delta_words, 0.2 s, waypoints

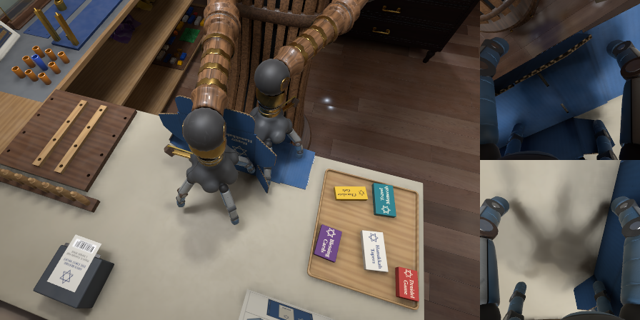R -75 696 300, -1 100 3, 89 -1 46, 195, tips 0 -110 179, 110 0 179, 1 108 179, -110 0 179. L 70 736 426, 1 99 -14, 100 -2 -5, 195, tips 0 104 181, 109 -1 179, 2 -113 176, -106 2 180. Base. Camera 1555, -1 88 48, 100 2 0

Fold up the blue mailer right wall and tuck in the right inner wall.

R right 6 down 2 away 3 ccw 2i500500499m507526487r500500500 L left 2 down 2 near 3 tipnear 1 tipright 2 close 17t500496501i499500500m497514506r495496498 B500500500
